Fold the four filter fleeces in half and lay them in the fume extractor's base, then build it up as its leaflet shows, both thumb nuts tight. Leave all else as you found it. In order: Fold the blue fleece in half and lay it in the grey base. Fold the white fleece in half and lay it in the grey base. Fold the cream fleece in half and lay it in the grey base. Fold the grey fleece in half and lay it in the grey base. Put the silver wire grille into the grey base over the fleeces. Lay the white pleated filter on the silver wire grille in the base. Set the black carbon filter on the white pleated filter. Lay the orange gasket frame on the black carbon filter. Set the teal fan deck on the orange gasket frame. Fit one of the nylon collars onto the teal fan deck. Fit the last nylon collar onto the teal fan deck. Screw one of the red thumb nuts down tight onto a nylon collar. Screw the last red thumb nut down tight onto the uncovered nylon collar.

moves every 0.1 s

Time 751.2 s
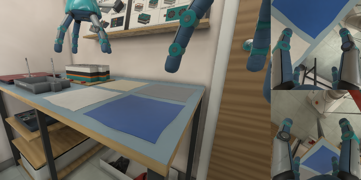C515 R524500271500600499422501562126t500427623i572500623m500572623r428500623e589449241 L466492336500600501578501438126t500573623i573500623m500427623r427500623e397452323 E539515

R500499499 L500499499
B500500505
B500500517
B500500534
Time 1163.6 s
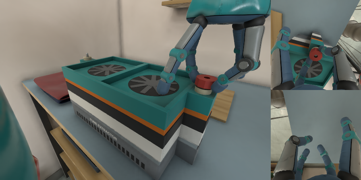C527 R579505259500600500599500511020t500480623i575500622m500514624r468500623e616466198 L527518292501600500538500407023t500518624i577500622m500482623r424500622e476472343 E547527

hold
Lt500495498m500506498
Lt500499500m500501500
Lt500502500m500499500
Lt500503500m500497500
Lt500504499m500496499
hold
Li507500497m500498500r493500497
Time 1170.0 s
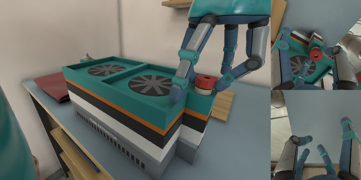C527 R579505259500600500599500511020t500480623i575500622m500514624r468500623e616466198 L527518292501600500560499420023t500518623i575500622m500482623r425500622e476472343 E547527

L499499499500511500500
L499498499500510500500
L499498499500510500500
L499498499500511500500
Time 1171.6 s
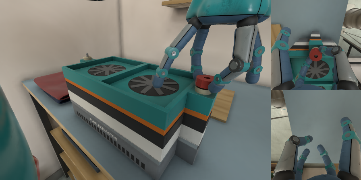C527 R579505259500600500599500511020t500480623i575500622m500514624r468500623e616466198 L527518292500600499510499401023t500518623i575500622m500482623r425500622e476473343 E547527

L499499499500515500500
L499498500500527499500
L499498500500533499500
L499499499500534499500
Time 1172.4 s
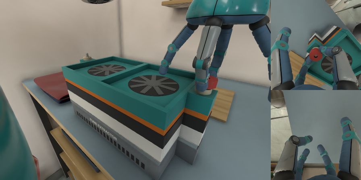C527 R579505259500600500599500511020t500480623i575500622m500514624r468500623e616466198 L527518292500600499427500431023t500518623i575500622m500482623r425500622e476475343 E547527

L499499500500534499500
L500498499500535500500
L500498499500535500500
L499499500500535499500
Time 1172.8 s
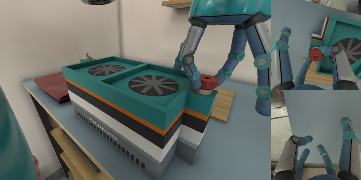C527 R579505259500600500599500511020t500480623i575500622m500514624r468500623e616466198 L527518292500600499403500476023t500518623i575500622m500482623r425500622e477475343 E547527

L499499500500535499500
L500498499500535500500
L500498499500532500500
L499498499500520499500
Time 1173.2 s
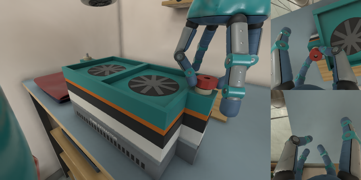C527 R579505259500600500599500511020t500480623i575500622m500514624r468500623e616466198 L527518292499600499402499520023t500518623i575500622m500482623r425500622e477476343 E547527

hold
L500498499500501500500
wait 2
Lt500494497m500509496
Lt500498499m500503499
Lt500501500m500499500
L499499499t500502500m500498500
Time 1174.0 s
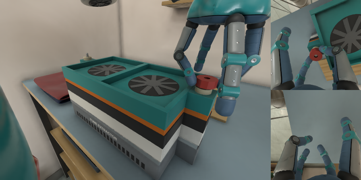C527 R579505259500600500599500511020t500480623i575500622m500514624r468500623e616466198 L528518292500600499403500526025t500519623i575500622m500481623r425500622e477476343 E547527

Lt500503500m500497500
hold
Li503500499m500498500r497500499
Lt500501500i512500494m500498500r489500494
Li514500492r488500494
Li513500492r489500493
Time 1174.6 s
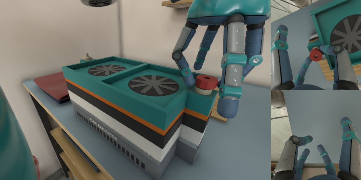C527 R579505259500600500599500511020t500480623i575500622m500514624r468500623e616466198 L527519292500600499403500526031t500522623i581500619m500478623r420500619e477476343 E547527

Li511500492r489500492
Li508500494r491500493
hold
L500498500500498500500i503500497r495500496
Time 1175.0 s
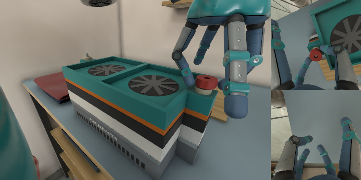C527 R579505259500600500599500511020t500480623i575500622m500514624r468500623e616466198 L527519292500600499403500526032t500523623i595500610m500477623r406500610e477476343 E547527

L500498500500487500500
L499499500500476500500
L499499499500470500500
L499499499500469501500
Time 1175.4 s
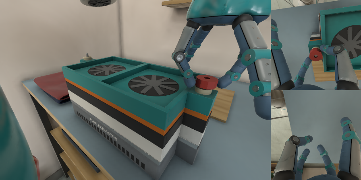C527 R579505259500600500599500511020t500480623i575500622m500514624r468500623e616466198 L527519292500600499400500496032t500523623i596500608m500477623r404500609e476476343 E547527

L499498499500469501500
L500498499501469500500
L500499499501469500500
L499499499500469500500
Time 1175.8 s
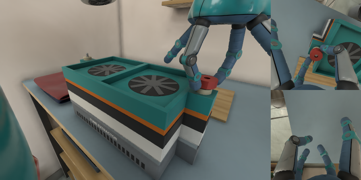C527 R579505259500600500599500511020t500480623i575500622m500514624r468500623e616466198 L528518292500600499413500452032t500523623i596500608m500477623r404500608e477475343 E547527

L499499500500469500500
L499499500500469501500
L499499500500469501500
L499499499500469500500
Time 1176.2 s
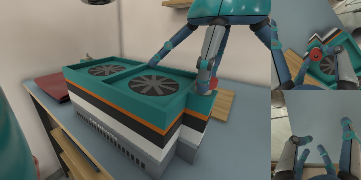C527 R579505259500600500599500511020t500480623i575500622m500514624r468500623e616466198 L528519292500600499443499417032t500523623i596500608m500477623r404500608e476475343 E547527

L499498499500469500500
L499498499500469500500
L500499499500469500500
L499499500500469501500
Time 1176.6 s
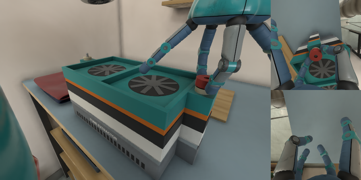C527 R579505259500600500599500511020t500480623i575500622m500514624r468500623e616466198 L528518292501600499486499401032t500523623i596500608m500477623r404500608e476475343 E547527

L499499500500469501500
L499499500501469500500
L500499499501469500500
L500498499500469500500
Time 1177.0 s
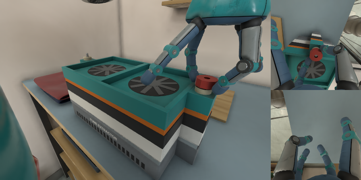C527 R579505259500600500599500511020t500480623i575500622m500514624r468500623e616466198 L527519292501600500532500405032t500523623i596500608m500477623r404500608e476474343 E547527

L499498499500469500500
L499498499500469500500
L499499499500469500500
L499499499500469501500
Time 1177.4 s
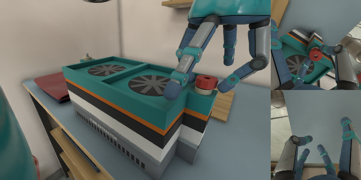C527 R579505259500600500599500511020t500480623i575500622m500514624r468500623e616466198 L527518292501600500567499426032t500523623i596500608m500477623r404500608e476474343 E547527

L499499500500469501500
L500498500500469500500
L500498499501471500500
L499499499501482500500
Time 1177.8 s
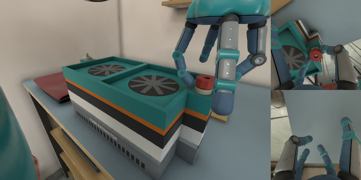C527 R579505259500600500599500511020t500480623i575500622m500514624r468500623e616466198 L527518292501600500595499468032t500523623i596500608m500477623r404500608e477473343 E547527

L499499499500493500500
hold
hold
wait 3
Lt500495500m500505500
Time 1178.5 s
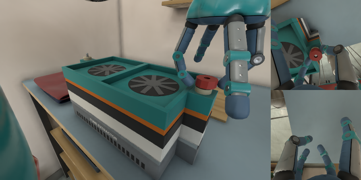C527 R579505259500600500599500511020t500480623i575500622m500514624r468500623e616466198 L527518292501600500597499474032t500523623i596500608m500477623r404500608e477473343 E547527

hold
Lm500505500
Lt500501500m500505500
Lt500497499m500504498
Lt500494497i499500502m500509496r503500503
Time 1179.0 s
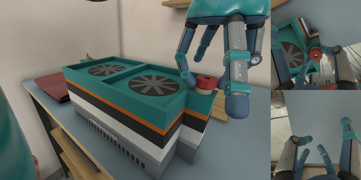C527 R579505259500600500599500511020t500480623i575500622m500514624r468500623e616466198 L527518292501600500597500474025t500520623i596500608m500481623r404500608e477474343 E547527

Lt500491496i496500503m500512494r505500504
Li495500504
Lt500491497i495500504r505500504
Li495500504r505500504
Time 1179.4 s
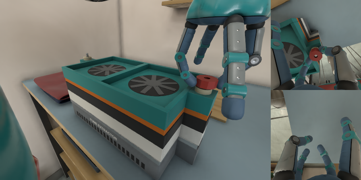C527 R579505259500600500599500511020t500480623i575500622m500514624r468500623e616466198 L527519292501600500597499474023t500518623i591500612m500482623r409500613e477474343 E547527

Li495500504r505500504
Li494500504r506500504
Lt500492496i494500504r506500504
Li494500504r505500503
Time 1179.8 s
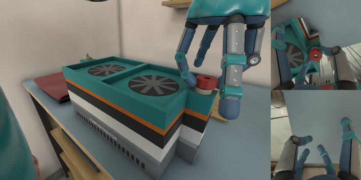C527 R579505259500600500599500511020t500480623i575500622m500514624r468500623e616466198 L527518292501600500597499474023t500518623i585500617m500482623r416500618e477474343 E547527

Li494500503r505500503
Li494500503r504500502
Li494500503r504500502
hold
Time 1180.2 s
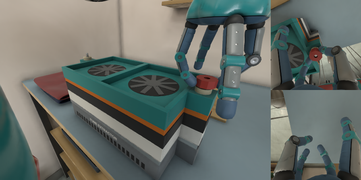C527 R579505259500600500599500511020t500480623i575500622m500514624r468500623e616466198 L527518292501600500597499474023t500518623i579500620m500482623r420500620e476474343 E547527

Li496500502r503500501
hold
L499499500500509500500r503500501
L499499500500525500500
L499498500500536500500
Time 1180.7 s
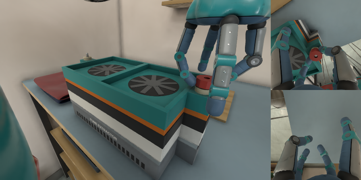C527 R579505259500600500599500511020t500480623i575500622m500514624r468500623e616466198 L527519292501600500591500458023t500518623i576500622m500482623r424500621e476474343 E547527

L499498499500540499500
L499499499500540499500
L499499500500540499500
L500498500500540500500
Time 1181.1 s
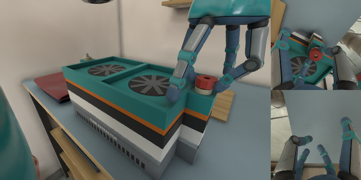C527 R579505259500600500599500511020t500480623i575500622m500514624r468500623e616466198 L527519292501600500552499415023t500518623i575500622m500482623r424500621e476475343 E547527

L499498500500540500500
L499499500500540499500
L499499500500540499500
L500498500500541500500
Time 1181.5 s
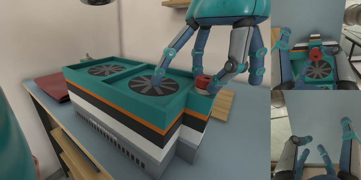C527 R579505259500600500599500511020t500480623i575500622m500514624r468500623e616466198 L527519292501600500495500400023t500518623i575500622m500482623r424500621e476476343 E547527

L500499500500541500500
L500499500500540499500
L499498499500540499500
L499498499500540500500
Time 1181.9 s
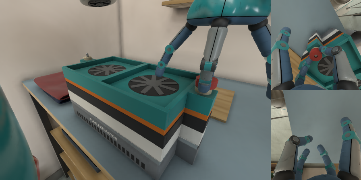C527 R579505259500600500599500511020t500480623i575500622m500514624r468500623e616466198 L527519292501600499446500416023t500518623i575500622m500482623r424500621e476476343 E547527

L500499499500540500500
L500499499499540499500
L500498500499540499500
L500499500500540499500
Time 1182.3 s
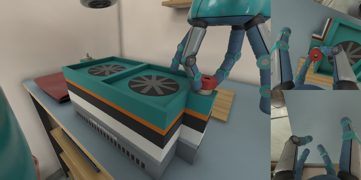C527 R579505259500600500599500511020t500480623i575500622m500514624r468500623e616466198 L528519292500600498405500468023t500518623i575500622m500482623r424500621e476477343 E547527

L500499499500541499500
L499498499500541500500
L499499499500531500500
L500499499500515500500
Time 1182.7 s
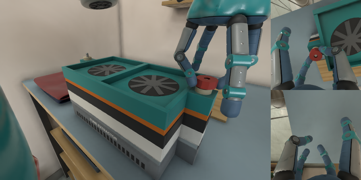C527 R579505259500600500599500511020t500480623i575500622m500514624r468500623e616466198 L527519292499600499403500522023t500518623i575500622m500482623r424500621e477478343 E547527

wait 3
Lt500496498m500506498
Lt500499500m500500501
Lt500501500m500498500
Lt500503500m500497500
Lm500497499
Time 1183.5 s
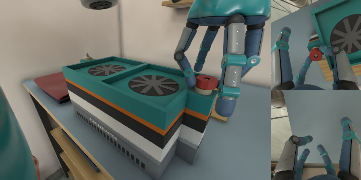C527 R579505259500600500599500511020t500480623i575500622m500514624r468500623e616466198 L528519292499600499403500526027t500520623i575500622m500480623r424500621e477478343 E547527

Lt500502500
Li504500498m500498500r496500498
Lt500501500i512500494r488500494
Li514500492r486500492
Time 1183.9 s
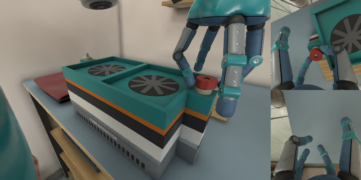C527 R579505259500600500599500511020t500480623i575500622m500514624r468500623e616466198 L528519292499600499403500526031t500522623i579500620m500478623r420500620e477478343 E547527

Li513500492m500499500r487500492
Li510500493r492500494
Li508500494r493500494
hold
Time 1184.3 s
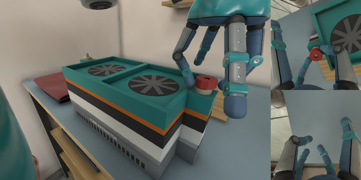C527 R579505259500600500599500511020t500480623i575500622m500514624r468500623e616466198 L528519292499600499403500526032t500523623i593500611m500477623r408500612e477478343 E547527

hold
L499499500500493500500r498500498
L499499500500481500500i501500499
L499498499500472500500r498500498
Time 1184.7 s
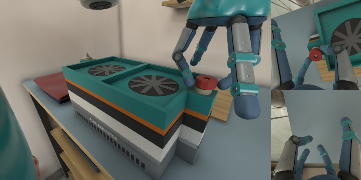C527 R579505259500600500599500511020t500480623i575500622m500514624r468500623e616466198 L528519292499600499402500518032t500523623i595500609m500477623r408500612e477478343 E547527

L499498499500469500500r498500498
L499499499500469501500
L499499499500469501500i502500498
L500499499500469500500r496500497
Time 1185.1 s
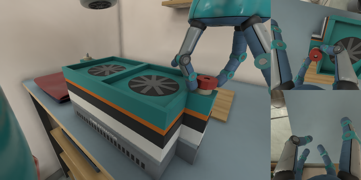C527 R579505259500600500599500511020t500480623i575500622m500514624r468500623e616466198 L527519292500600498405499467032t500523623i595500610m500477623r410500614e476477343 E547527

L500498500501469500500
L499499500500469500500
L499499499500469500500r497500497
L499499499500469501500r497500497
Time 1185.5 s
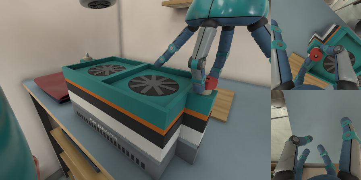C527 R579505259500600500599500511020t500480623i575500622m500514624r468500623e616466198 L527519292501600498430499428032t500523623i595500610m500477623r407500611e476477343 E547527

L500498499500469501500r497500497
L500498499500469500500r498500498
L499499499500469500500
L498499499500469500500
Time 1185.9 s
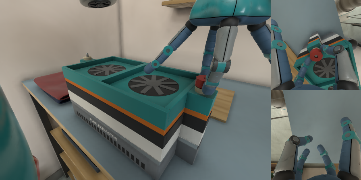C527 R579505259500600500599500511020t500480623i575500622m500514624r468500623e616466198 L528519292501600499464499407032t500523623i595500610m500477623r407500612e476477343 E547527

L499499499501469500500r498500498
L499498500501469501500r496500496
L499498500500469501500
L500499500500469500500
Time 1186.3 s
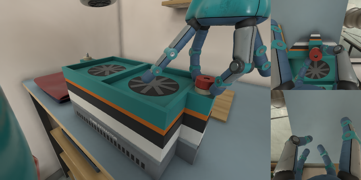C527 R579505259500600500599500511020t500480623i575500622m500514624r468500623e616466198 L527519292501600500516499401032t500523623i595500610m500477623r408500613e476476343 E547527

L500499499500469500500
L499498499500469500500
L499498499500469500500
L499499499500469500500
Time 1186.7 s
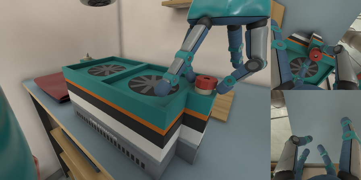C527 R579505259500600500599500511020t500480623i575500622m500514624r468500623e616466198 L527519292502600500558499419032t500523623i595500610m500477623r408500612e476476343 E547527

L500499499500469501500
L500499499500469501500
L499498499501469500500
L499498499501469500500
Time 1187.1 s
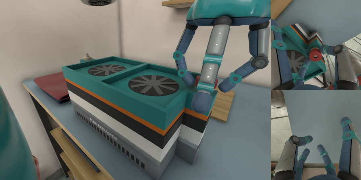C527 R579505259500600500599500511020t500480623i575500622m500514624r468500623e616466198 L528519292501600501588499453032t500523623i595500610m500477623r408500612e477476343 E547527

L499499500500476500500
L499499500500488500500
hold
hold
